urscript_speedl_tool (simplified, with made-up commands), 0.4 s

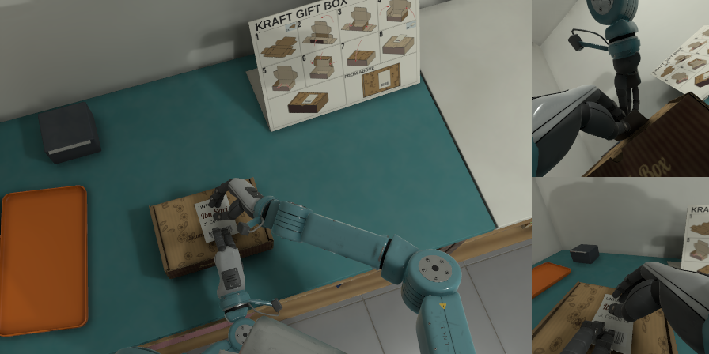R -107 1220 424, -65 75 -14, -21 0 98, 12, tips 15 33 124, 21 60 125, 4 61 125. L -94 1237 369, -26 50 83, 15 87 -48, 0, tips 16 -42 124, 20 -52 125, 4 -53 125. Base. Camera 1338, 0 93 38, 100 0 0

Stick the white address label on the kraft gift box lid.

right: speedl(in_tool([-0.024, -0.003, 0.051, 0.00, 0.00, 0.00]), a=5)
right: rq_move(223)
right: set_thumb([0.000, 0.000, 0.000])
right: set_index([0.000, 0.000, 0.000])
right: set_middle([0.000, 0.000, 0.000])
left: speedl(in_tool([0.000, 0.000, 0.000, 0.00, 0.00, 0.00]), a=5)
left: rq_move(255)
left: set_thumb([0.000, 0.000, 0.000])
left: set_index([0.000, 0.000, 0.000])
left: set_middle([0.000, 0.000, 0.000])
set_base([0.000, 0.000, 0.000])
